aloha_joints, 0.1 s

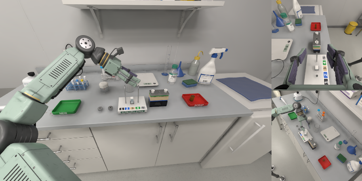R joints -44 99 62 94 38 81 46, 652 -200 182, -25 -76 -60, -95 31 0, 63. Torso joints 571. Base. Camera 237 -34 419, 76 -32 -57, -39 -92 0
[-0.774, 1.721, 1.082, 1.639, 0.656, 1.417, 0.811, 0.52, 0.571, 0.000, 0.000, 0.000]

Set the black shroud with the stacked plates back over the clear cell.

[-0.655, 1.908, 1.135, 1.623, 0.738, 1.446, 0.695, 0.52, 0.573, 0.000, 0.000, 0.000]
